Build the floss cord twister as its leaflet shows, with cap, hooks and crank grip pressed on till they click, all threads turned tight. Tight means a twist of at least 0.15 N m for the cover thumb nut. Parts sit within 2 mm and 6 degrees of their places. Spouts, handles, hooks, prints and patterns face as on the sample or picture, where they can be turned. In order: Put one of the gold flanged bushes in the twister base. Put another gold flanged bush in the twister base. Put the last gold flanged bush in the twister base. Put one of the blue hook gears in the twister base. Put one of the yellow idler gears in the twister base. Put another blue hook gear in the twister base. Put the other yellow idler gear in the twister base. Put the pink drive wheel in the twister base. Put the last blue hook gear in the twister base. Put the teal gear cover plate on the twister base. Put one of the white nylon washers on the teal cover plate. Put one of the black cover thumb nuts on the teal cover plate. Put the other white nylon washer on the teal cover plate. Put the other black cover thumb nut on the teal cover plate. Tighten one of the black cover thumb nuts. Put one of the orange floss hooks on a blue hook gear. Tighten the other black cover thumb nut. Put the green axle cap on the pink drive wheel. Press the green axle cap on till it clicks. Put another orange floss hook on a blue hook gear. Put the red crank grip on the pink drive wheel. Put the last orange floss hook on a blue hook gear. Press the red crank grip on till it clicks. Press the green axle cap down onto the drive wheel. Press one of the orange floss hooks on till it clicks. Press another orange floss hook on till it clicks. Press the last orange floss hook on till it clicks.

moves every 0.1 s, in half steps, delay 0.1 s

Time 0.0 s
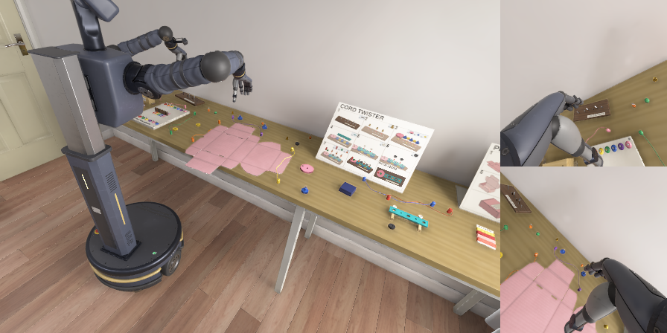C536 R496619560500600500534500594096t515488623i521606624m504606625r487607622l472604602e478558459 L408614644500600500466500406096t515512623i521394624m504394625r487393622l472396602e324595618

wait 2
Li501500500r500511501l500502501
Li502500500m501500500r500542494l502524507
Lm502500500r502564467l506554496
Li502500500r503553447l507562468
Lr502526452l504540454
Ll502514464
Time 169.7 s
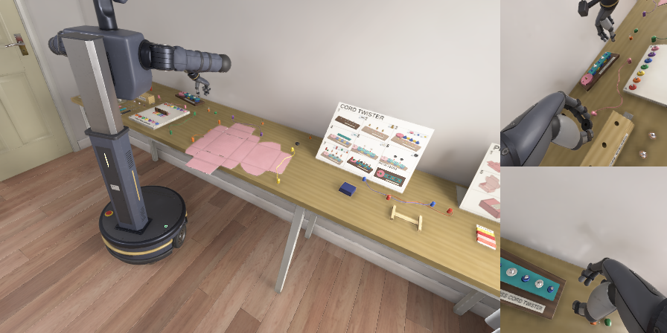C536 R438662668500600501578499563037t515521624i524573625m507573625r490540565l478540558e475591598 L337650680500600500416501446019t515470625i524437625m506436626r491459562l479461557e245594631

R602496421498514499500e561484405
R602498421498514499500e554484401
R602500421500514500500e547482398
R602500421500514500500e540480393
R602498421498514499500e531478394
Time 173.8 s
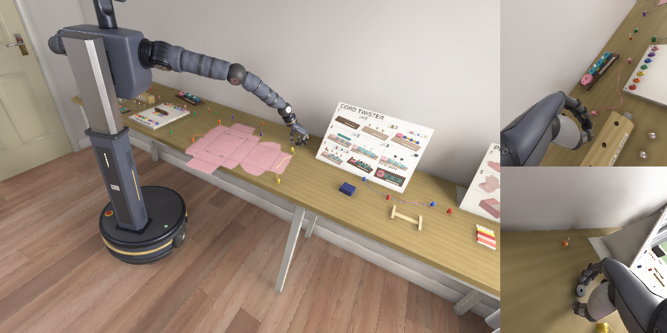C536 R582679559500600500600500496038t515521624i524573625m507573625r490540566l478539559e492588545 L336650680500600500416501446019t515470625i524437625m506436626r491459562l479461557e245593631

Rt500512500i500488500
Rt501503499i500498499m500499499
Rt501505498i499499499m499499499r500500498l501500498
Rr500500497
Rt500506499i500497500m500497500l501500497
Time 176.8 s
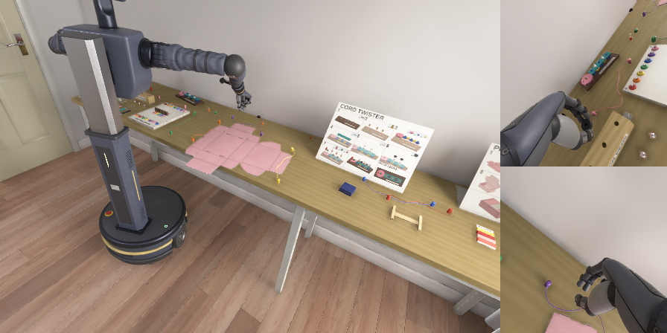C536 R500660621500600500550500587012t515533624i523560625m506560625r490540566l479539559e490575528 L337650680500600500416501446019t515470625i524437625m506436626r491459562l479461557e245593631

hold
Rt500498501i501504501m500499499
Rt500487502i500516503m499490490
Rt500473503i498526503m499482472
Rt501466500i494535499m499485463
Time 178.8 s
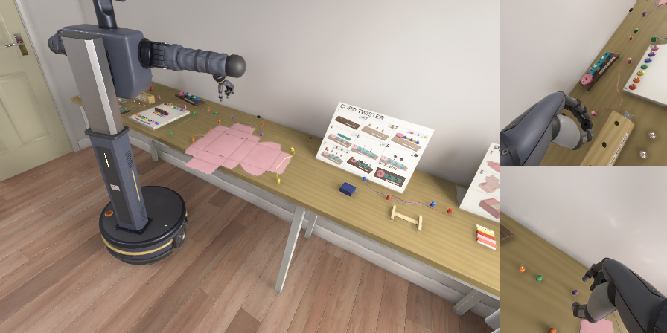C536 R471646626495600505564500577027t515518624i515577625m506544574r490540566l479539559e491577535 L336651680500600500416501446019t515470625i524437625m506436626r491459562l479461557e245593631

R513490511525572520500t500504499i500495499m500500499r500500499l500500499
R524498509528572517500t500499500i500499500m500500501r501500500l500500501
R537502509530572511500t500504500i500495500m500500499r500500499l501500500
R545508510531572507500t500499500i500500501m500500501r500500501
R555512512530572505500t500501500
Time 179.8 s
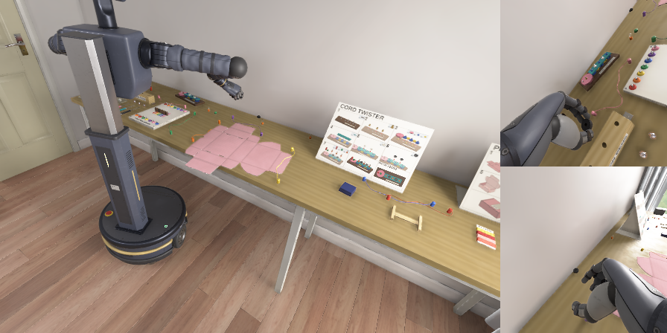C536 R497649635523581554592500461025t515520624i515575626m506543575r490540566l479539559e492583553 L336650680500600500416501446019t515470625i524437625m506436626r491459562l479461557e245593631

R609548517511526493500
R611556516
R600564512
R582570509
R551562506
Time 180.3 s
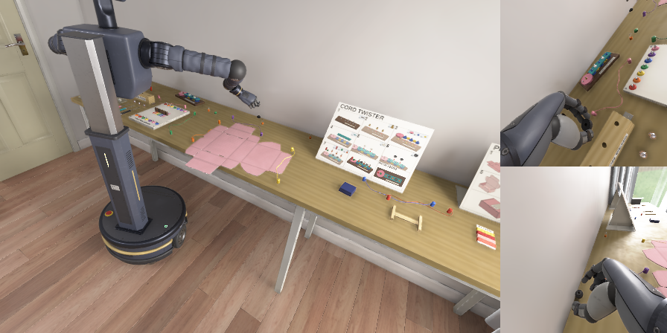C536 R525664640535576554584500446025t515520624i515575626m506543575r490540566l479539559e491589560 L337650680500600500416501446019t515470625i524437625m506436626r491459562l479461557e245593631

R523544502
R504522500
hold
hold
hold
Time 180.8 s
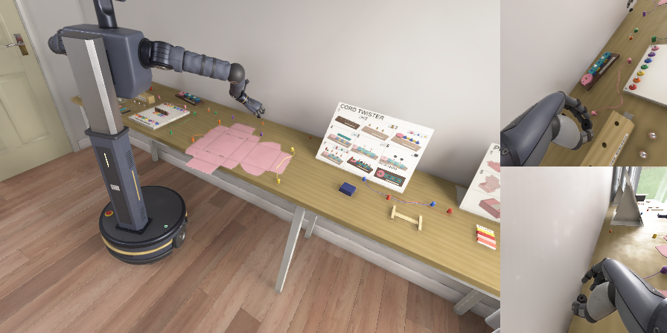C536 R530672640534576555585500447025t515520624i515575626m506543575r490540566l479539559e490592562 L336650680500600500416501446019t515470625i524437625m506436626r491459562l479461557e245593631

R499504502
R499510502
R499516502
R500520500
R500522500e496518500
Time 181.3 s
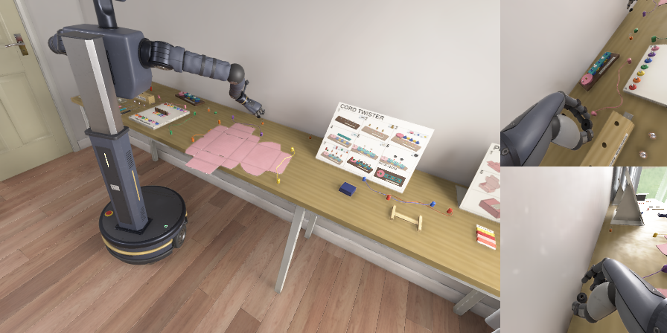C536 R530674640534577555585500447025t515520624i515575626m506543575r490540566l479539559e490594563 L336650680500600500416501446019t515470625i524437625m506436626r491459562l479461557e245593631

R500524500e494522498
R500524500e494520504
R498522499e494518504
R500512500e496512499
hold
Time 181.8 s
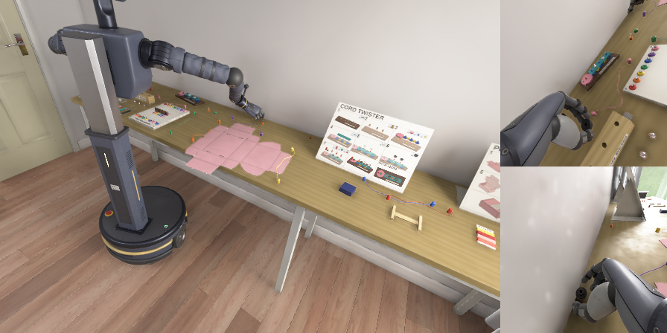C536 R530680640534576555585500447025t516520624i515575625m506543575r490540566l479539559e488598563 L336650680500600500416501446019t515470625i524437625m506436626r491459562l479461557e245593631

R500502500499500502500
Ri500499500
hold
Rt499504500i499496500
Rt499511500i500488500
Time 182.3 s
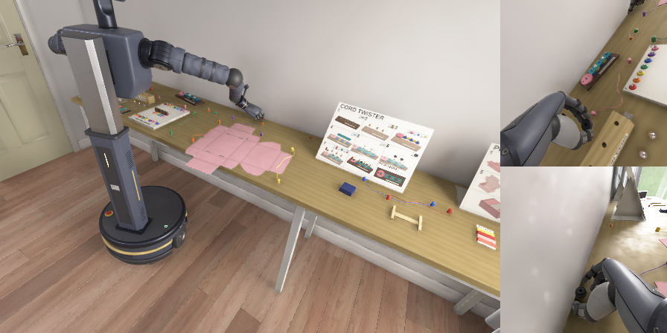C536 R530680640534577554585500447024t516520624i515574626m506543575r490540566l479539559e488599563 L336651680500600500416501446019t515470625i524437625m506436626r491459562l479461557e245593631

Rt499511500
hold
Rt500504499i500494498m500500499r500500499
Rt500508498i501491497m500500497r500500497l500500497
hold
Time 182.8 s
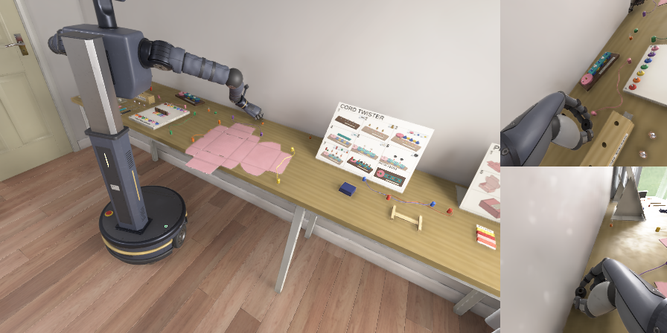C536 R530680640534577554585500447010t516529624i515564625m506544574r490540565l479539559e488599563 L336651680500600500416501446019t515470625i524437625m506436626r491459562l479461557e245593631

R500494500t500508498m500500497r500500497
R500484500m500500497r500500497l501500498
R500468500t500507498i501495499m500500497r500500497l501500498
R498456499497496501500t500504499i500497499m500500497r500500497l500500498
R488450493485476507500m500500497r500501498l500501498
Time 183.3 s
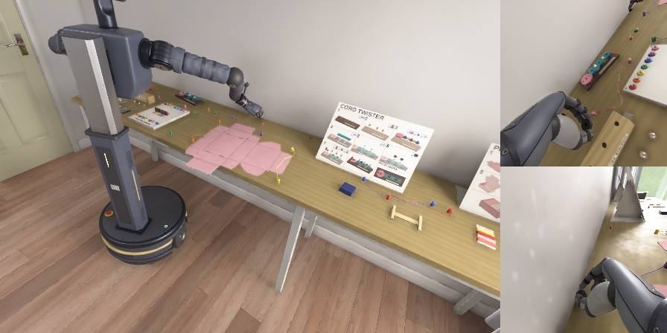C536 R529674640533577554585500448002t516535623i516559624m506544569r490540561l479540555e490596561 L337651680500600500416500446019t515470625i524437625m506436626r491459562l479461557e245593631

R474454488469456514500i499500500
R457462484460444515500t499496501i499504501m500500506r500500506l500499505
R445468486457440512500t500501500i500499500m500500506r500500505l500499505
R438476490455438507500t501505499i501496499m500500501r499501501l500500501
R434480493454438502500m500500497r500500497
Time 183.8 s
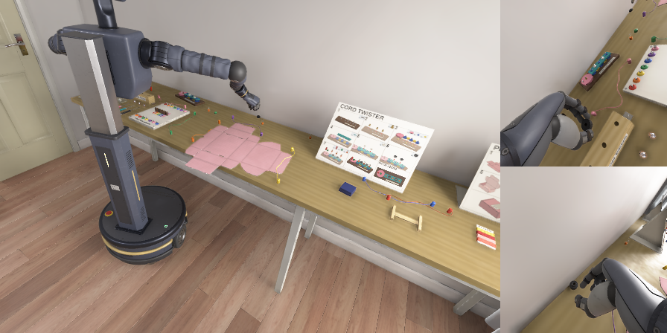C536 R517665636503595532600499494003t515534623i516559624m507544572r490540564l479539558e492585550 L336650680500600500416501446019t515470625i524437625m506436626r491459562l479461557e245593631

R433486496454440498500t500499501i500502501m500500502r500500502l500500502
R432488500453440493500t499498501i499504501l500499503
R432494505455440488500t500502500i500499500m500500501r500500501l500500501
R449496506466452487500t500499500i500501500m500500501r500500501l500500501
R475500504t500503499i500497499m500500499r500500499l501500499
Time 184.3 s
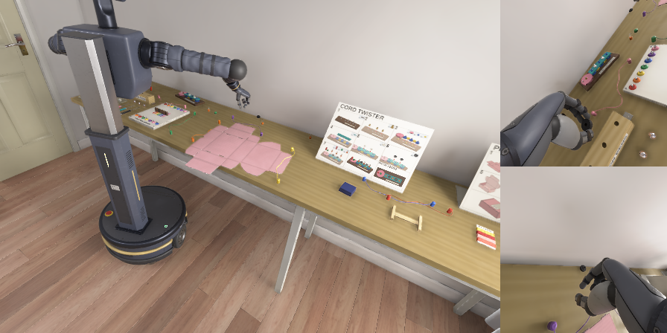C536 R500663635504600494590499544000t516536623i516558624m507543572r490540565l478539558e492585553 L336651680500600500416501446019t515470625i524437625m506436626r491459562l479461557e245593631

R496500500496494499500t500498501i499504501m500500502r500500501l501500501
R501500498t500503500i500499500m499500500
Rt500505499i500496499m500500497r500500497l500500498
Rt501506498
R499498497t500488501i499510501m500500502r500500501l500500501
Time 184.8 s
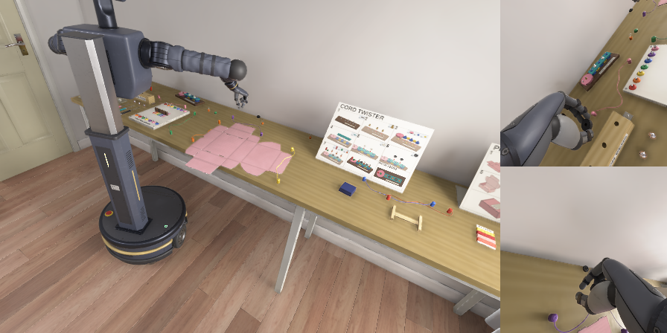C536 R499663635505600492588500547000t516540623i516556623m506543571r490540563l479539557e492585553 L337650680500600500416501446019t515470625i524437625m506436626r491459562l479461557e245593631

R502496488504506501500t500481502i499517502m500500502r500500502l500500502
R507494475511516504500t499482502
R513490458522532508500m500500501r500500501l500500501
R523488455532546512500
R536490466541554511500
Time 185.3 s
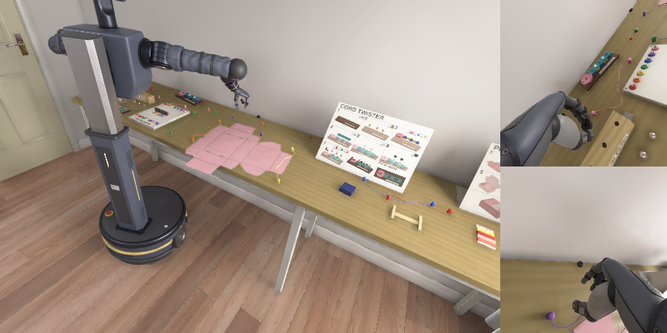C536 R502661628499600507596499527022t515521624i515573625m506543574r490540566l479539559e492582544 L337650680500600500416501446019t515470625i524437625m506436626r491459562l479461557e245593631

R548498486545558506500t500499500
R559506509544558502500
R565514526544556497500
R569524538541554494500
R569532543538552491500
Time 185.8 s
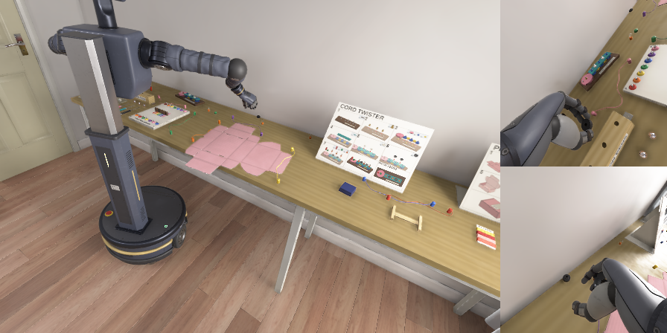C536 R518663632511589544597500475023t515520624i515573625m506543574r490540566l479539560e492584546 L336650680500600500416501446019t515470625i524437625m506436626r491459562l479461557e245593631

R561542544533548487500
R546546536526540486500
R526540522517526489500e489536553
R510526508508514495500
hold
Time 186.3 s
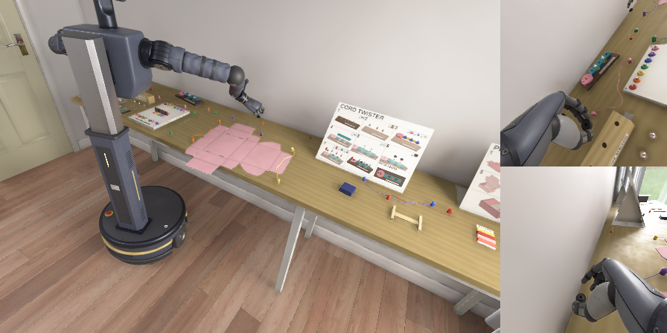C536 R529672641534577554585500448023t515520624i515573625m506543574r490540566l479539560e490595560 L337651680500600500416500446019t515470625i524437625m506436626r491459562l479461557e245593631

hold
R498500499500500500500
hold
hold
R499506502
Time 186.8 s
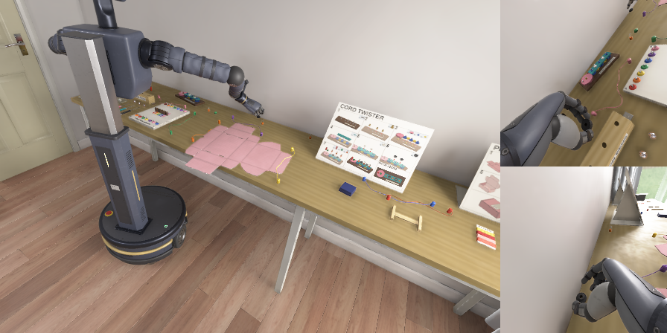C536 R529673640534577554585500447023t515520624i515573625m506543574r490540566l479539560e490595560 L336651680500600500416500446019t515470625i524437625m506436626r491459562l479461557e245593631

R499512502501500498500
R499518502
R500522500
R500526500
R500524500
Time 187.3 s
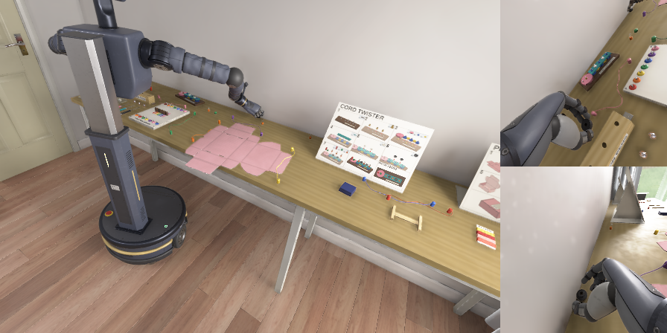C536 R529678641535576554585499447023t515520624i515573625m506543574r490540566l479539560e489598562 L336651680500600500416501446019t515470625i524437625m506436626r491459562l479461557e245593631

R500520500
R500514500
R498508499
hold
R500508500499500502500i499500500
Rt497499500
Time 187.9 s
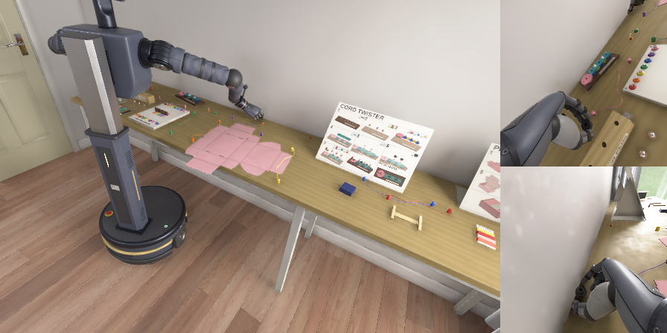C536 R529680641535576555585500447023t517521624i516573625m506543574r490540566l479539560e488599563 L336650680501600500416501446019t515470625i524437625m506436626r491459562l479461557e245593631

hold
R500506500497500501500
R499502502492500505500
R499500502485500512500t497500500i499501500
R499502502483500511500
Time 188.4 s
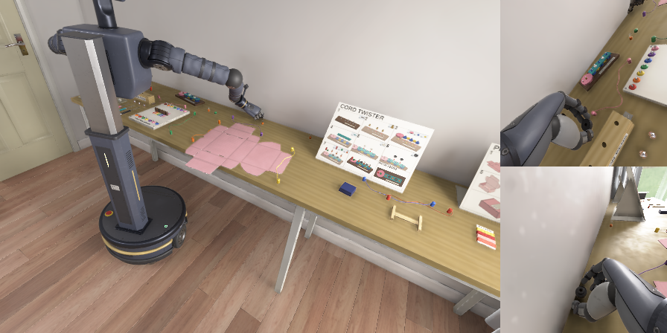C536 R529680641532580551585500447023t516520624i515573625m506543574r490540566l479539560e488599564 L336651680500600500416501446019t515470625i524437625m506436626r491459562l479461557e245593631

R499504502489500507500t497500500
R498506499494500504500
Rt496499500i499500500
hold
hold
R501504498t499508500i500492500
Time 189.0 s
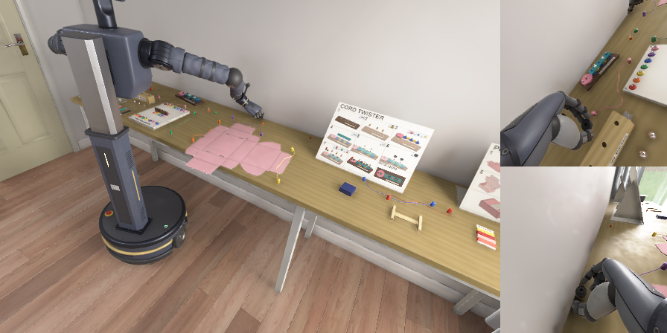C536 R529680641529583547585500447023t516521624i515573625m506543574r490540566l479539560e488598565 L336650680500600500416501446019t515470625i524437625m506436626r491459562l479461557e245593631

R501502498t499512500i500488500
Rt499507500i500492500
R500502500t500507498i501493498m500500499r500500499l500500499
Rt500512496i502488496m500500497r500500497l500500497
Rt500516495i502485495l501500497
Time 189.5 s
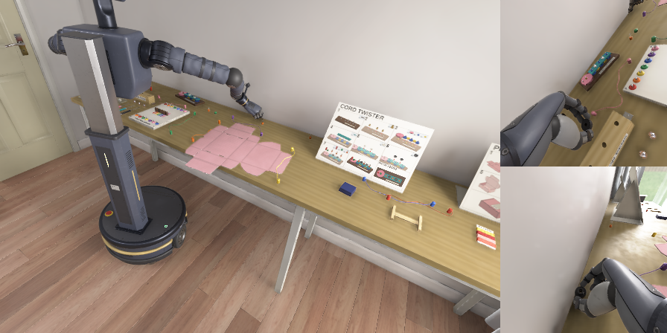C536 R529680641529584547585500447010t516529624i516564625m506543573r490540565l479539558e488598565 L336651680500600500416501446019t515470625i524437625m506436626r491459562l479461557e245593631

Rt500511498i501492498m500500497r500500497
Rt499506499i500495499m500500497r500500497l501501498
Rm500500497l500500498
Rm500500497r500500497l500500498
R500500500m500500497l500500498
Rt500508498i501492498m500500497r499501498l500501498
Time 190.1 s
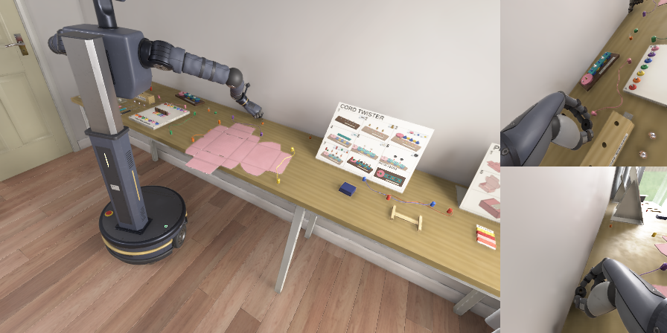C536 R529680641529584546585500447009t516530624i515564625m507544567r491540559l479540554e488598565 L336650680500600500416501446019t515470625i524437625m506436626r491459562l479461557e245593631

Rt500506499i501494499
R499498497m500501498l500501499
R496496494r500501499
R493492489
R492484486
R491476484
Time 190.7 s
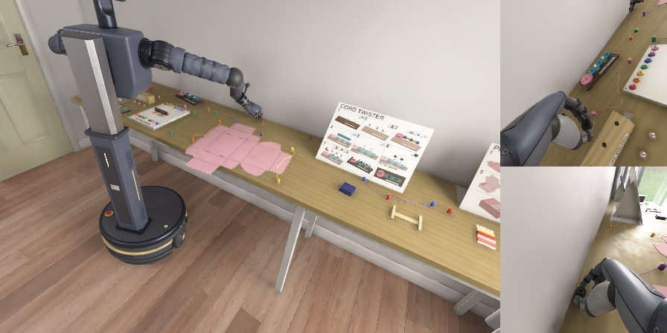C536 R528679639529584546585500447009t515530625i515564625m507545565r490541558l478541553e489597562 L337651680500600500416500446019t515470625i524437625m506436626r491459562l479461557e245593631

R489474483t500506499i501494499m500500501r500501500
R492482488
hold
Rt500505499i500495499
Rt499496501i499503501m499499509r500498508l501498507
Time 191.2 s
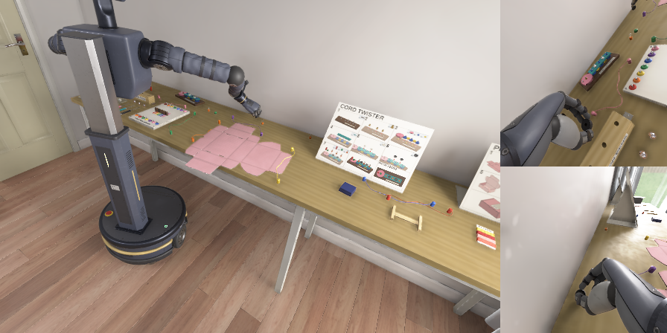C536 R526674636529584546585500447000t516537623i516557624m507544565r490542558l478541553e490594559 L336650680500600500416501446019t515470625i524437625m506436626r491459562l479461557e245593631

hold
hold
R495498492498498499500t500495500i499505500l500500502
R488494481495492502500t500488500i499513500
R477486459486480508500
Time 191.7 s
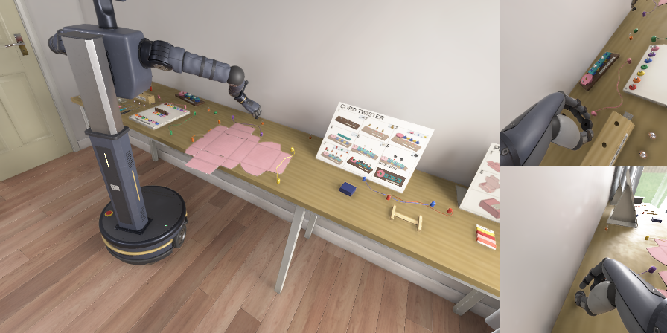C536 R525674635528584546585500448006t515531624i515562625m506544574r490540566l479539560e491593557 L336651680500600500416501446019t515470625i524437625m506436626r491459562l479461557e245593631

R469480446477466511500t500491500
R480482463464450512500i500503500
R500492496455440511500
R523502536455440507500
R535512560458446504500
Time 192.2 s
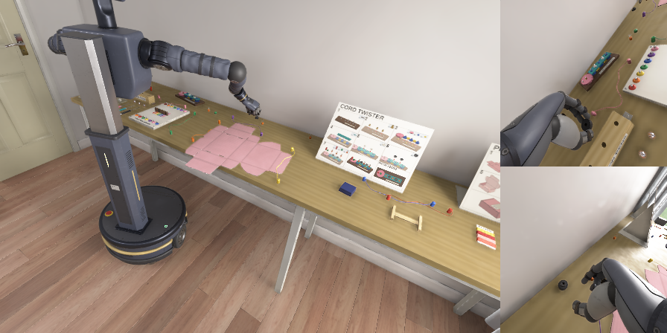C536 R521671628506596526599498486022t515521624i515573625m506544574r490540566l479539560e492587550 L336650680500600500416501446019t515470625i524437625m506436626r491459562l479461557e245593631

R531514554468458501500
R520510533479472499500
R508504514491486497500
hold
hold
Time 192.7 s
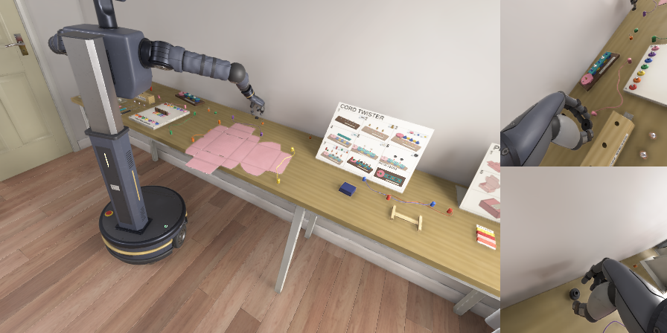C536 R527674637501600506599498514023t515521624i515573625m506544574r490540566l479539560e491591558 L336650680500600500416501446019t515470625i524437625m506436626r491459562l479461557e245593631

R501500498500500500500
hold
R500500500
hold
R500504500
R500512500
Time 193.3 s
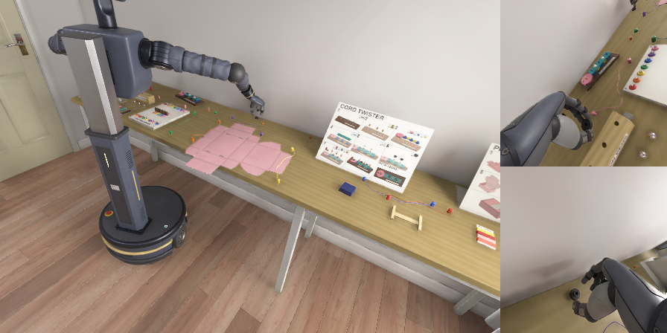C536 R527674637502600506599498514023t515521624i515573625m506544574r490540566l479539560e491591558 L336650680500600500416501446019t515470625i524437625m506436626r491459562l479461557e245593631

R500522500
R500528500
R500524500
R500516500
hold
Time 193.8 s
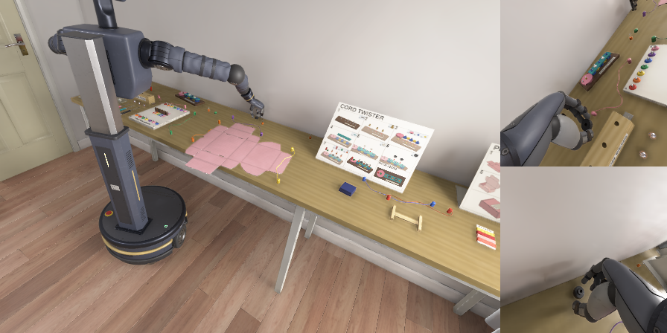C536 R527680637501600506599498514023t515521624i515573625m506544574r490540566l479539560e490593560 L337651680500600500416501446019t515470625i524437625m506436626r491459562l479461557e245593631

R499504497
hold
hold
R500502500t500508500i500492500
R500500500t500502500i500498500
Rt500505499i500496499m500500498r500500498l500500498
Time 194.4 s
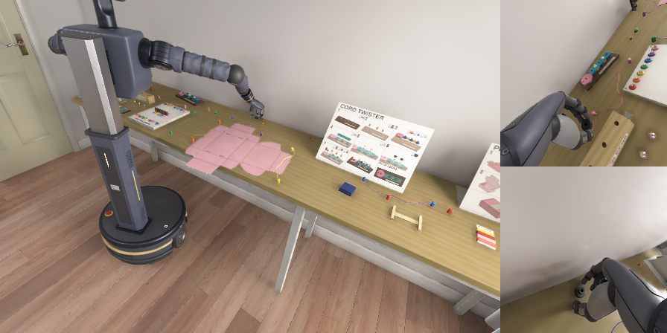C536 R526680637501600506599498514017t515525624i515569626m506543574r490540566l479539560e490593560 L336651680500600500416501446019t515470625i524437625m506436626r491459562l479461557e245593631

Rt500505499i500496499m500500497r500500497l500500497
hold
Rm500500497r500500497l501501498
Rm500500497r500501498l500501498
Rt500502500
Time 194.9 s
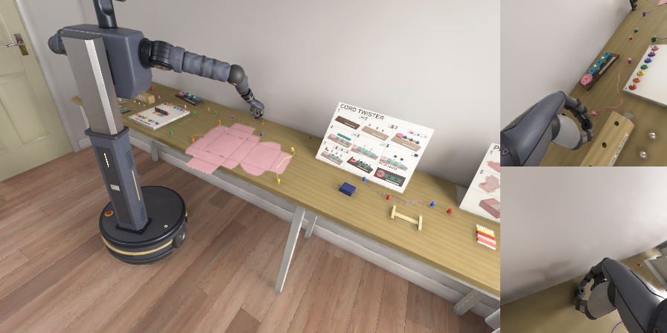C536 R527680637502600506599498514012t515528624i515566625m506544570r490540562l479540556e490593560 L336650680500600500416501446019t515470625i524437625m506436626r491459562l479461557e245593631

Rr500501499
Ri500498500
hold
Rt500502500
Rt500503500i500497500
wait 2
R497498497t500504499i500495499
R490498492
R481494487
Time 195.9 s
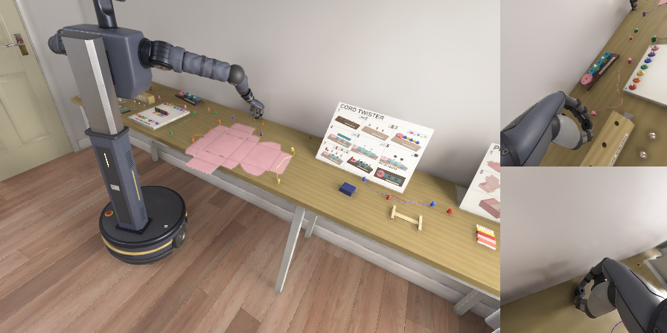C536 R526680636502600506599498514010t515529624i515565625m506543568r490541561l478540555e490593559 L336651680500600500416501446019t515470625i524437625m506436626r491459562l479461557e245593631

R471488481
R462478477
R460472476
R471480485
hold
